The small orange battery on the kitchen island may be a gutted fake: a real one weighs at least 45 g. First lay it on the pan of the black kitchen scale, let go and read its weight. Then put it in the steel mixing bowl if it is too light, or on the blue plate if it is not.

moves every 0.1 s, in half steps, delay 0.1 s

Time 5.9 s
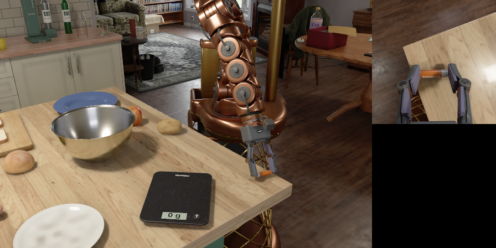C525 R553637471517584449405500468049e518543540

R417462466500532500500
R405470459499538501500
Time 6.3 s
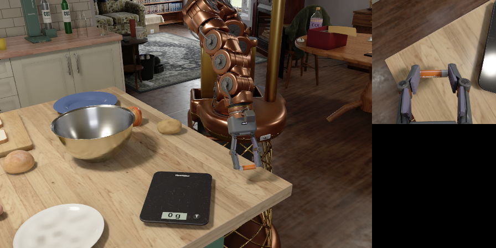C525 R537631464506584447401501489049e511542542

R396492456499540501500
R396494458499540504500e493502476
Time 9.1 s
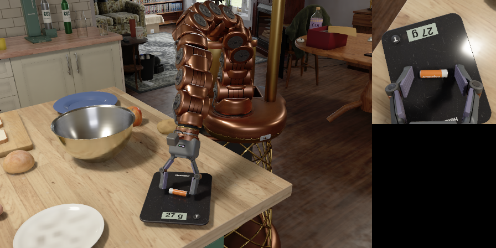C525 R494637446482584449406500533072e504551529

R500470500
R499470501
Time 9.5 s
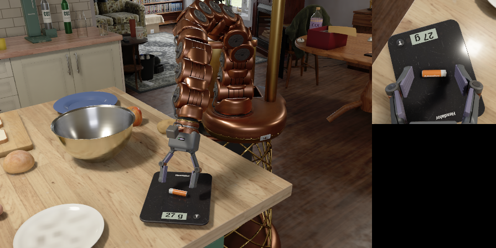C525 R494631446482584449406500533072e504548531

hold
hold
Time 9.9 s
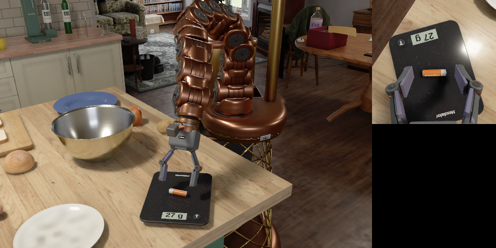C525 R494632446482584449406500534072e504549530

R499532499
R499524501e496518496
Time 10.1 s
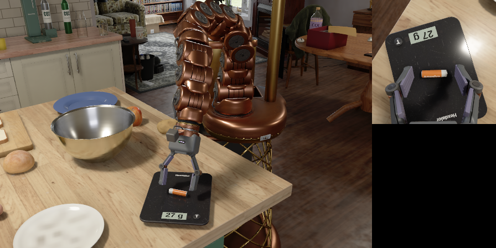C525 R494636446482585450406500534072e505551529

hold
R500504500
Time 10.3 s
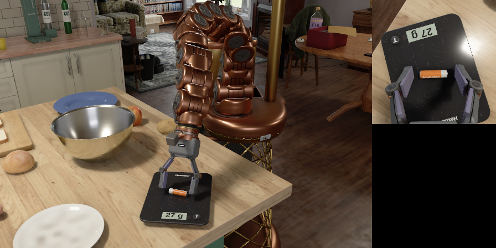C525 R494637446482585450406500534072e504552529

hold
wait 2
R500500500501502499470
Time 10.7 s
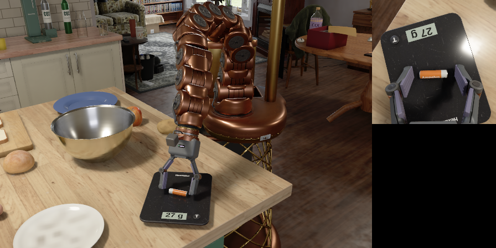C525 R493637446482585450406500534072e504552529

hold
R500500500500500500500
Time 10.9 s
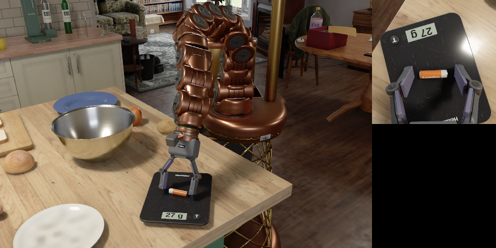C525 R494637446482585451406500535066e504552529

hold
hold
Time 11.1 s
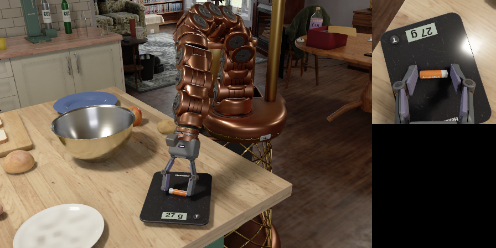C525 R493637446482585450406500535050e504552529

hold
hold
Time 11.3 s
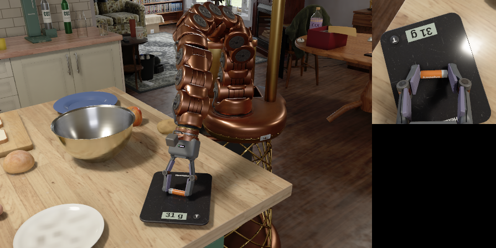C525 R493637446482585450406500535049e504552529

hold
R499488501500500500490
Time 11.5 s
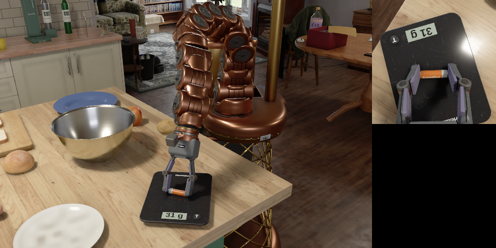C525 R493637446482585450406500535049e504552529

R497464503
R488440511500502500500
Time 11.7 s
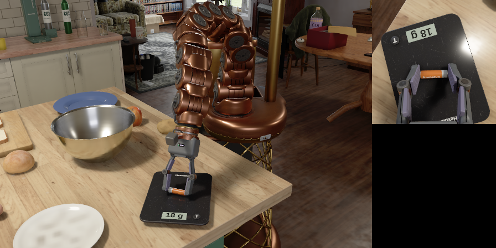C525 R493634447482585450406500535049e504551530

R476424521500504500500
R458420532500510500500
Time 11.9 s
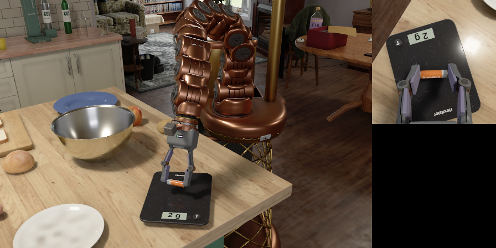C525 R491626449481585450407500536049e503547534

R444424543500514500500
R435430551500518500500
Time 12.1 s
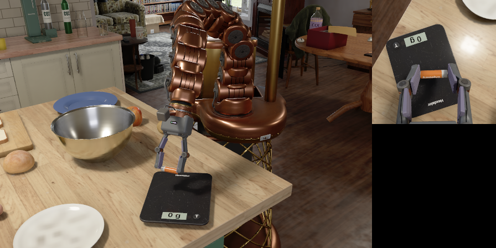C525 R486618453479585451408501540049e501542540

R428442558501518501500
R424452562501518501500
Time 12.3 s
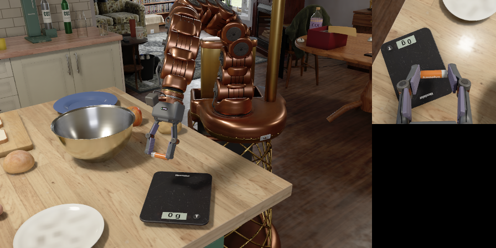C525 R479612459476585452411500546049e498539546

R420458564500520500500
R418464565503520500500e469492555
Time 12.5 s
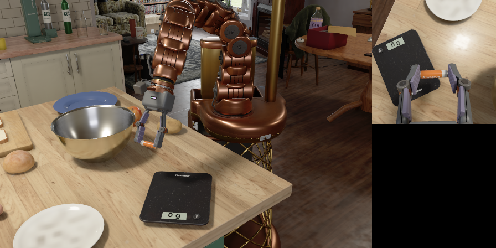C525 R471608466473584454414501551049e495537552

R418470568503520500500e471494550
R417474569501518501500e476484548
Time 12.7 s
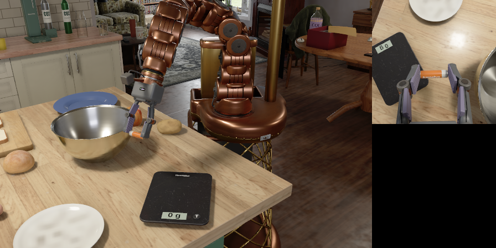C525 R462604473470585456418501557049e492537557

R417480569501518501500e479482545
R417488569500520500500
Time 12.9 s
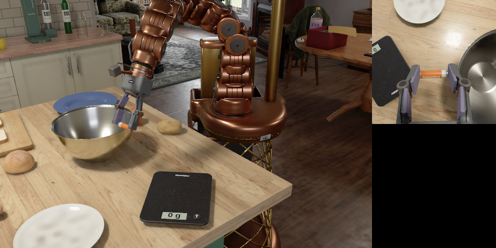C525 R453602480467585458422500562049e489535562

R417494569500520500500
R417506569501518501500
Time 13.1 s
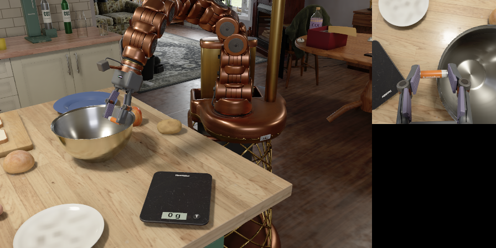C525 R445601487464585460426501568049e487535567

R418522568503518500500e474504531
R425540564500518500500
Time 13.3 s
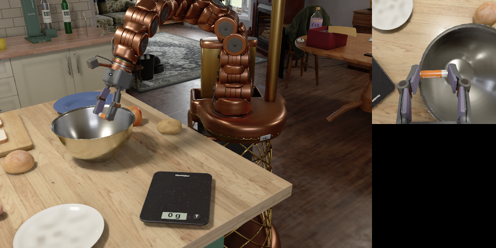C525 R438602492462585462430500571049e485535569

R435558557500518500500
R448568544500514500500
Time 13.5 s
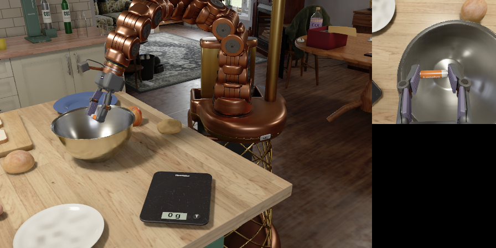C525 R429609500460585466436500576049e480538573

R463578530500510500500
R476578521
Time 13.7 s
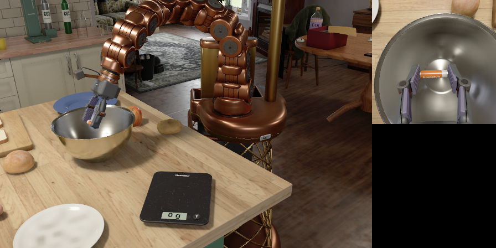C525 R424617504459585468439500579049e477542573

R487570512
R494560508
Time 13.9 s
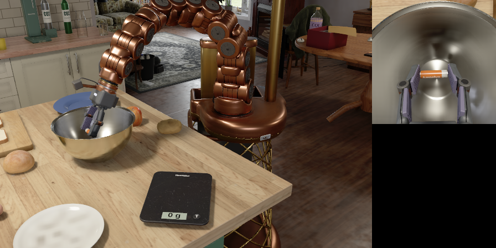C525 R423623505458585468439500579049e476544573

R497552503
R499536501
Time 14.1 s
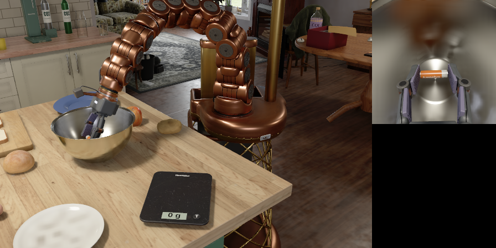C525 R423630506458585468439500579049e474547573

R500514500
R501502499
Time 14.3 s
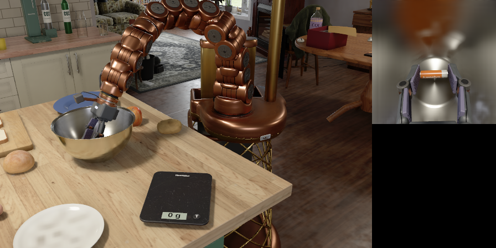C525 R422633506458585468439500579049e473549572

Re500506503
hold
